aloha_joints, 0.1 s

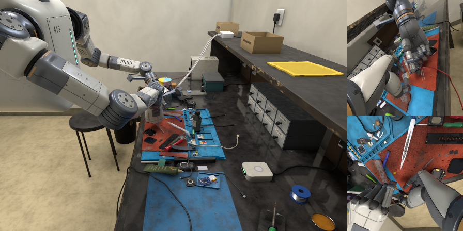R joints 47 -6 -85 68 -116 52 -44, 318 261 59, -29 90 -33, 22 -27 -94, 13, tips 15 27 124, 15 67 125, 6 44 74, -10 40 66, -22 39 60. L joints -20 52 6 95 102 -54 -74, 350 285 52, 13 -20 -97, -59 77 -24, 7, tips 17 -31 107, 18 -62 108, 6 -44 64, -10 -42 57, -22 -42 52. Torso joints 602. Camera 389 -630 506, 2 89 -46, 100 -2 1
[-0.349, 0.913, 0.104, 1.662, 1.787, -0.941, -1.288, 0.07, 0.017, -0.031, 0.107, 0.018, -0.062, 0.108, 0.006, -0.044, 0.064, -0.010, -0.042, 0.057, -0.022, -0.042, 0.052, 0.829, -0.110, -1.484, 1.190, -2.016, 0.914, -0.760, 0.14, 0.015, 0.027, 0.124, 0.015, 0.067, 0.125, 0.006, 0.044, 0.074, -0.010, 0.040, 0.066, -0.022, 0.039, 0.060, 0.602]

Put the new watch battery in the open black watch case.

[-0.349, 0.914, 0.104, 1.662, 1.787, -0.941, -1.288, 0.00, 0.017, -0.033, 0.105, 0.019, -0.057, 0.106, 0.006, -0.045, 0.065, -0.010, -0.042, 0.057, -0.022, -0.042, 0.052, 0.832, -0.109, -1.483, 1.197, -2.017, 0.918, -0.754, 0.07, 0.015, 0.031, 0.124, 0.015, 0.063, 0.125, 0.006, 0.043, 0.074, -0.010, 0.040, 0.066, -0.021, 0.039, 0.060, 0.602]
